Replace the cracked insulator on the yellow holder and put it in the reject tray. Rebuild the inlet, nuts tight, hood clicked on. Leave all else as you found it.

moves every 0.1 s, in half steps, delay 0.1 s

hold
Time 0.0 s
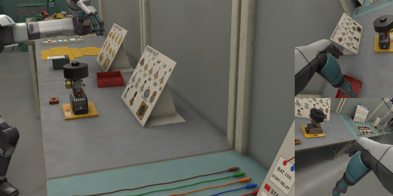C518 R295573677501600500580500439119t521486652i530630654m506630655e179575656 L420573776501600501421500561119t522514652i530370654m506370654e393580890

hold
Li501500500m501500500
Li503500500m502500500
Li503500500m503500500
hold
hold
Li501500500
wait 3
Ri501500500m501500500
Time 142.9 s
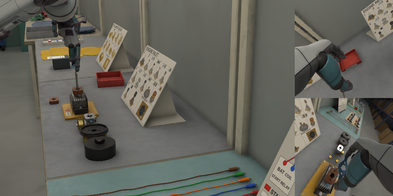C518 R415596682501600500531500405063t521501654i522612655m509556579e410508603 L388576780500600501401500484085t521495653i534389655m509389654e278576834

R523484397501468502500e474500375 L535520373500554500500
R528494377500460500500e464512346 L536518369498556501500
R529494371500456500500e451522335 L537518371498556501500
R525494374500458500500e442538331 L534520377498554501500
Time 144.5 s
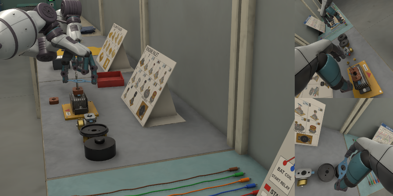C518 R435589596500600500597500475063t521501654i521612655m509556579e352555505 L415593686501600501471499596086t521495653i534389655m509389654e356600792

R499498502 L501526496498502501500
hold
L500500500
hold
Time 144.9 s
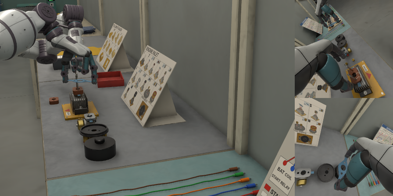C518 R435589596500600500597500476063t522501654i521612655m509556578e350557504 L415598685500600500473500596086t521495653i534389655m509389654e356602790

L500502500
L502512499
L501526498500502500500
L503556495
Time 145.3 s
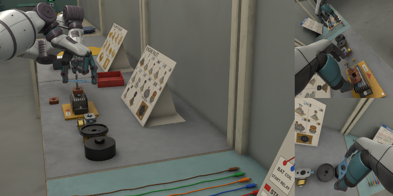C518 R435589596500600500597500476063t522501654i521612655m509556578e350557504 L415599684501600500473500596086t521495653i534389655m509389654e356603790

L502582493500502500500
R500500500 L501594496
L499586498t500499500i500501500m500501500
L500564500t500496500i500504500m500505500
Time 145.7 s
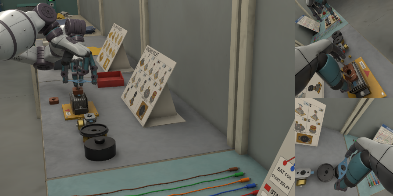C518 R435589596500600500597500476063t522501654i521612655m509556578e350557504 L416616683500600500475500597086t521495653i534389655m509389654e352611789

L500542500t500495500i500505500
L500522500i500505500m500505500
Lt500496500i500504500m500504500
Lt500498500i500501500m500501500
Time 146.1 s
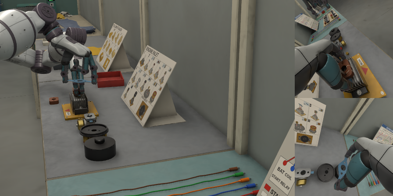C518 R435589596500600500597500476063t522501654i521612655m509556578e350557504 L416624683500600500475500597076t521491653i534394655m509394654e348617790

Lt500501500
Lt500498500i500503500m500503500
Lt500494500i500507500m500507500
Lt500491500i500510500m500510500
Lt500489500i500505500m500505500
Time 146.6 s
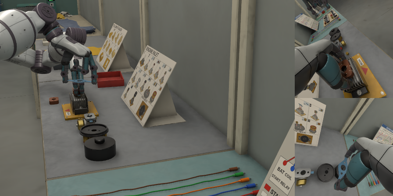C518 R435589596500600500597500476063t522501654i521612655m509556578e350557504 L416624683500600500475500597066t522486653i534399655m509399654e348617790

Lt500499500i500501500m500501500
Lt500495499i500502499m500502499
Lt501490499i499506500m500505499
Lt501489499m500506499
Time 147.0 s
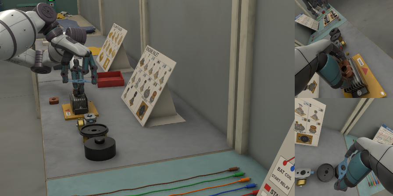C518 R435589596500600500597500476063t522501654i521612655m509556578e350557504 L416624683500600500475500597062t522483653i534400654m509400654e348617789

Lt501487499i499510500m500509499
Li499510499
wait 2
Rt499509500 L501484502
L501464502
